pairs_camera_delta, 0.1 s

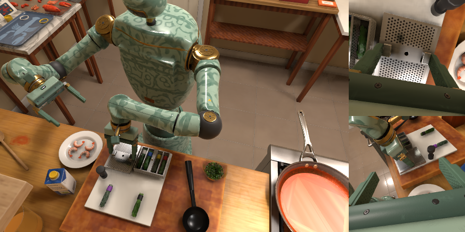R -360 -18 742, 77 63 11, -49 69 -53, 110. L -197 141 820, -9 83 55, -97 -21 15, 83. Base. Camera 1740, 1 -61 -79

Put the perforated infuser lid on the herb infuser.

R: position x=+0 y=+0 z=+0 | L: position x=+1 y=-2 z=-4 rotation rx=-0.2 ry=+0.0 rz=+0.0 grip=-7 | base forward=+0 left=+0 turn_left=+0.0
